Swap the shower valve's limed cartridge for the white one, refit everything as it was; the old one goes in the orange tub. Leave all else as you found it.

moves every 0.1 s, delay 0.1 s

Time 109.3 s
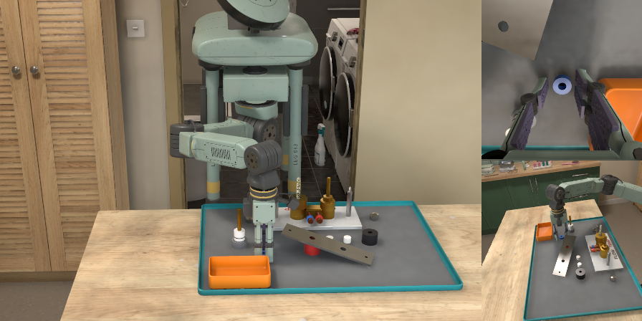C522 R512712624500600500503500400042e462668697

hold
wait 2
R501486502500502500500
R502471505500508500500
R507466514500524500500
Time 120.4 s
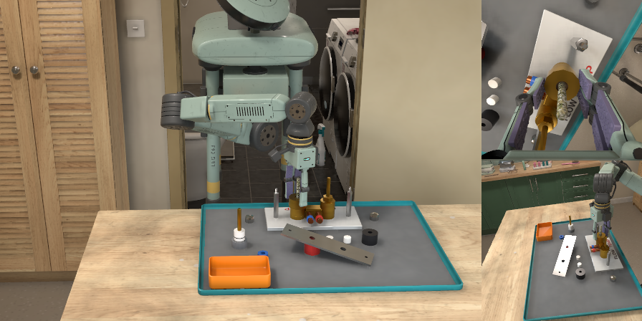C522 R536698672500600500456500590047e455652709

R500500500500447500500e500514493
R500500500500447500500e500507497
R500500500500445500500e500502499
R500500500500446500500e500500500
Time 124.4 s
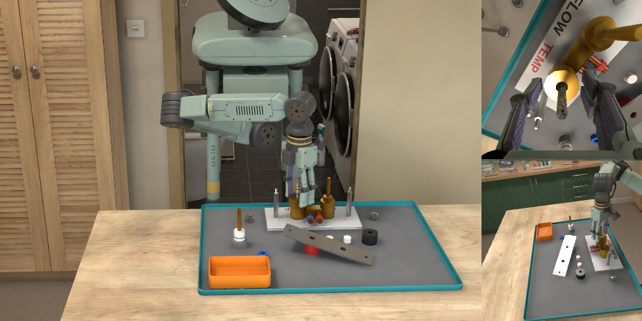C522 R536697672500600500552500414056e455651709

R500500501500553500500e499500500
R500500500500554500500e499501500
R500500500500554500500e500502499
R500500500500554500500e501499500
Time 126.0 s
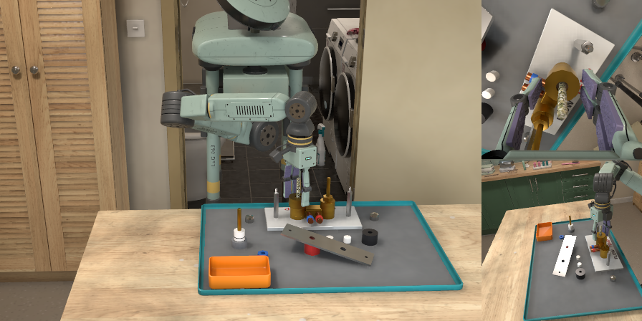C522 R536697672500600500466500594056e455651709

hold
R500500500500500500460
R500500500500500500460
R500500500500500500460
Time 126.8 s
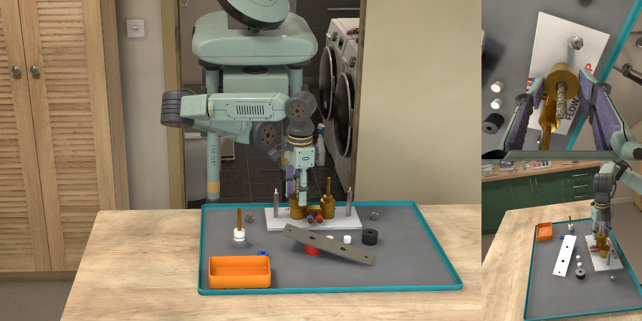C522 R536697672500600500470500595047e455650710

hold
R500500500500496500500
R500500500500477500500e499514493
R500500500500456500500
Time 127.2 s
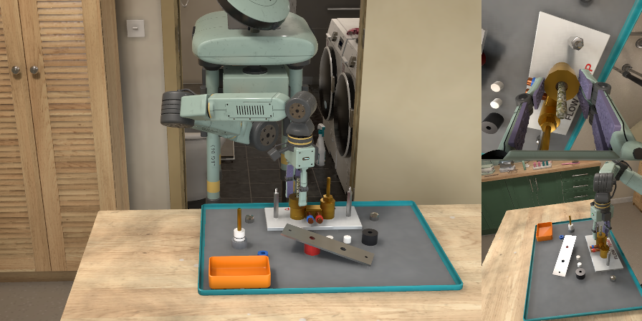C522 R536697672500600500468500595047e455650710

R500500500500447500500
R500500500500446500500e500514493
R500500500500445500500e500507497
R500500500500445500500e500502499
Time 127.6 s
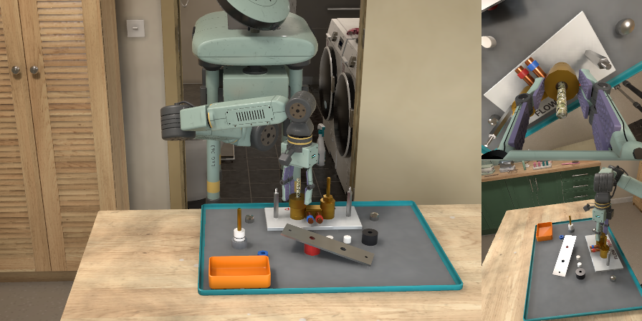C522 R536697672500600500408500539047e455659705

R500500500500446500500e500502499
R500500500500445500500e500496502
R500500500500447500500
R500500500500446500500e500500500
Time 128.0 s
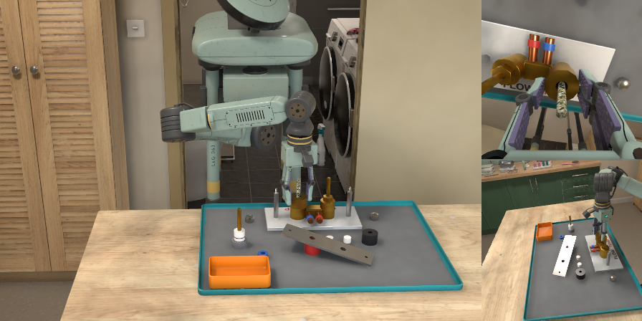C522 R536697672500600500405500468047e455659705

R500500500500445500500
R500500500500446500500e500500500
R500500500500447500500e500496502
R500500500500446500500e500496502
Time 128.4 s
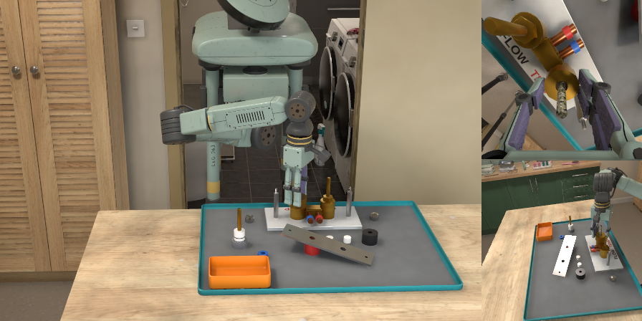C522 R536697672500600500469500405047e455659705

R500500500500446500500e500502499
R500500500500445500500e499501500
R500500500500446500500e499497502
R500500500500445500500e500500500
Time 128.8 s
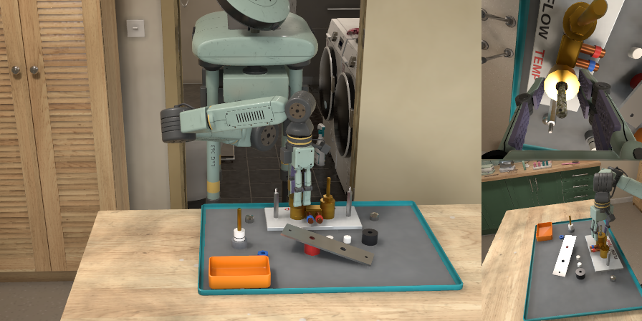C522 R536697672500600500548500412047e455659705

R500500500500445500500e500500500
R500500500500446500500e500502499
R500500500499446500500e500496502
R500500500500445500500e499501500
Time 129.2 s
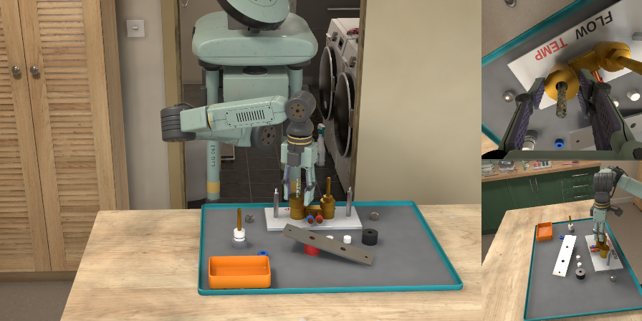C522 R536697672500600500594500466047e456660705

R500500500500445500500e500500500
R500500500500450500500e500503499
R500500500500470500500
R500500500500489500500
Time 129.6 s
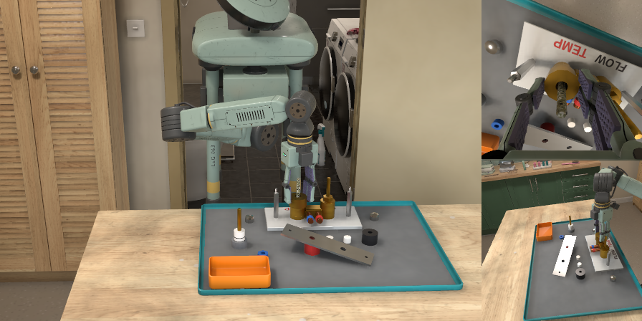C522 R536697672500600500587500550047e456660704

hold
hold
R500500500500500500510
R500500500500500500508
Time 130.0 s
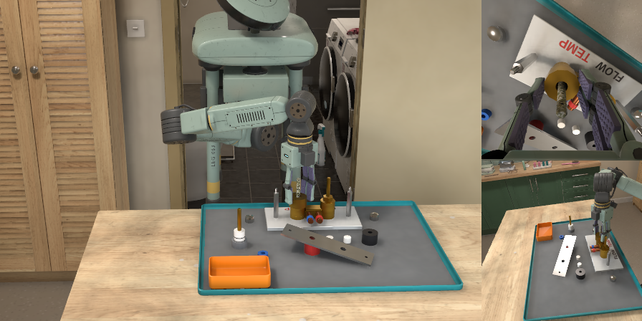C522 R536697672500600500585500553047e456660704

hold
hold
R500500500500512500500
R500500500500534500500
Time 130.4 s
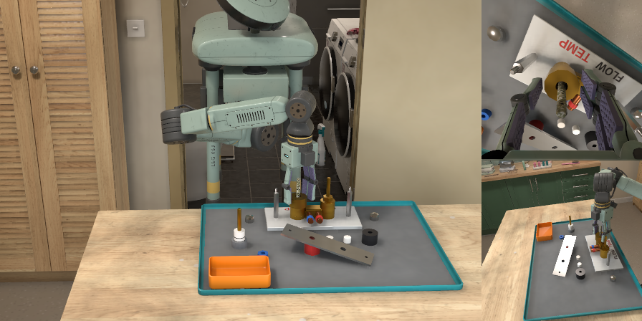C522 R536697672500600500585500553055e456660704

R500500500500549500500
R500500500500554500500e498475514
R499500500500554500500e499481511
R499500501500555500500e499491506
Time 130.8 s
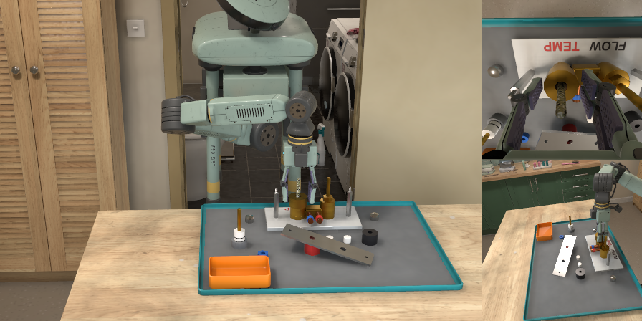C522 R536697672500600500600500492055e456653708

R500500500500553499500e499501500
R500500500500554499500e499500501
R500500500500554500500e500502499
R500499500500555500500e500502499
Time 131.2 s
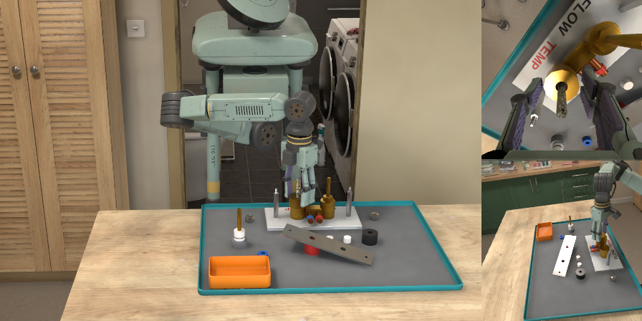C522 R536697672500600500561500421055e455650710

R500500500500553500500e500499500
R500500500500554500500e500501499
R500500501500555500500e500499501
R500500500500554500500e500501500
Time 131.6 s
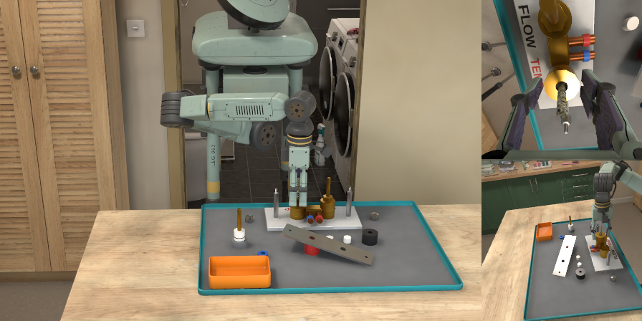C522 R536697672500600500482500402055e455651709

R500500500500554500500e500501499
R501500500500554500500e500499500
R501500500500553500500e500501499
R500500500500553500500e499500501
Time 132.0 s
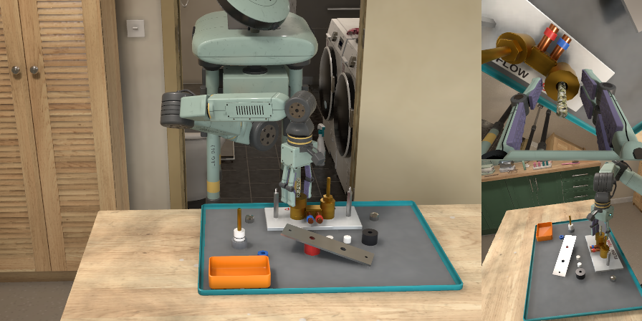C522 R536697672500600500410500456055e455651709

R500500500500553500500e500501500
R500500500500554500500e500501499
R500500499500555500500e500500500
R500500500500553500500e500502499
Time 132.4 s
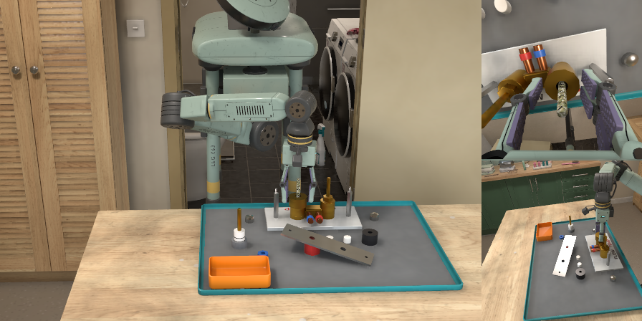C522 R536697672500600500404500526055e455651709

R500500500500554500500e500499501
R501500500500554500500e500500500
R500500500500542500500e500500500
R500500500500520500500
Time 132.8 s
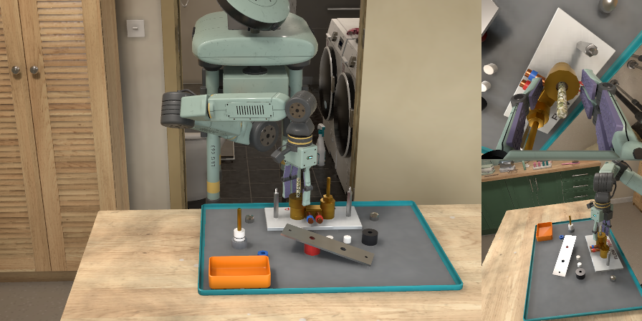C522 R537697672500600500461500592055e456651709

R500500500500505500500
hold
R500500500500500500460
R500500500500499500460
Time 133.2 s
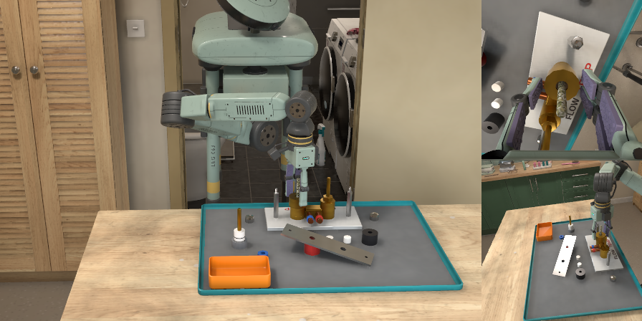C522 R536697672500600500470500596055e456650710

R500500500500499500460
R500500500500500500460
R500500500500500500490
R500500500500500500490
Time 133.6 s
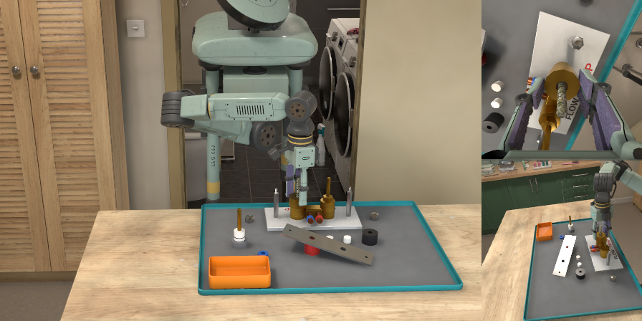C522 R536697672500600500470500595048e456650710

R500500500500500500490
hold
R500500500500488500500
R500500500500466500500
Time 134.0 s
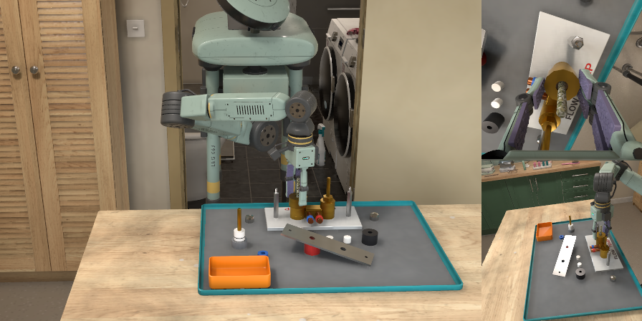C522 R536697672500600500470500595047e456650710

R500500500500451500500
R500500500500447500500e501524487
R500499500500446500500e500513493
R500499500500445500500e500504498
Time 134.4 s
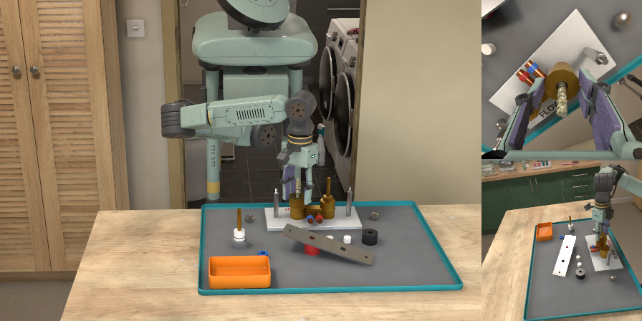C522 R536697672500600500413500549047e455659705

R500499500500446500500e501497501
R500499500500446500500e501501499
R500499500500446500500e500500500
R500499500500446500500e500497501
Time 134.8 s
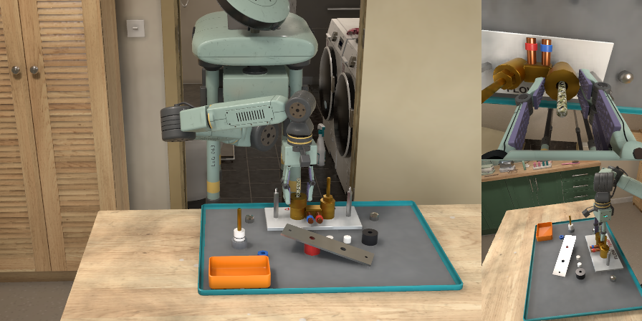C522 R536697672500600500402500478047e455660705

R500499500500446500500e500498501
R500499500500447500500e501499500
R500499500500445500500e501501499
R500499500500445500500e500497501
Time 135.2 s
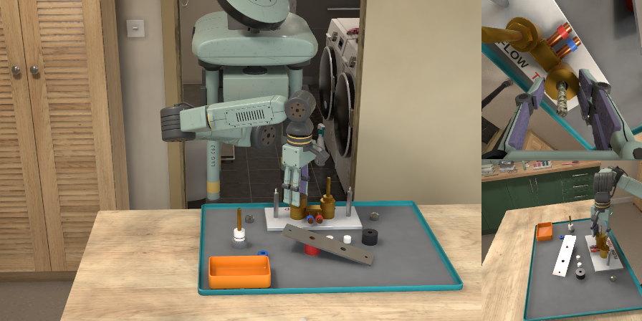C522 R536697672500600500458500409047e455659705

R500499500500445500500e501501499
R501498500499445500500e500500500
R501498500499445500500e500500500
R501498500500445500500e500496501
